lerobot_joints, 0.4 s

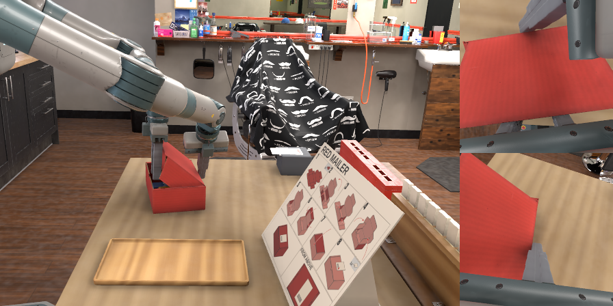R joints 65 22 -93 71 92 -50 -48, 659 -13 74, 0 47 -88, 100 0 1, 0. L joints 63 14 -94 93 66 -82 82, 516 -11 84, -5 0 -100, 1 -100 0, 44. Torso joints 866. Base. Camera 397 -1377 594, 24 92 -31, 97 -24 3
{"right_j1.pos": 64.9, "right_j2.pos": 21.6, "right_j3.pos": -93.3, "right_j4.pos": 71.1, "right_j5.pos": 92.0, "right_j6.pos": -49.7, "right_j7.pos": -47.6, "right_grip.pos": 0, "left_j1.pos": 63.4, "left_j2.pos": 14.1, "left_j3.pos": -94.0, "left_j4.pos": 93.0, "left_j5.pos": 65.8, "left_j6.pos": -82.0, "left_j7.pos": 82.1, "left_grip.pos": 34, "t1.pos": 865.9, "forward.pos": 0.0, "left.pos": 0.0, "turn_left.pos": 0.0}

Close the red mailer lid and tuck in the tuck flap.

{"right_j1.pos": 64.9, "right_j2.pos": 21.5, "right_j3.pos": -93.0, "right_j4.pos": 70.7, "right_j5.pos": 93.0, "right_j6.pos": -50.4, "right_j7.pos": -48.7, "right_grip.pos": 0, "left_j1.pos": 63.0, "left_j2.pos": 14.1, "left_j3.pos": -94.0, "left_j4.pos": 92.5, "left_j5.pos": 65.7, "left_j6.pos": -81.6, "left_j7.pos": 81.8, "left_grip.pos": 34, "t1.pos": 865.8, "forward.pos": 0.0, "left.pos": 0.0, "turn_left.pos": 0.0}
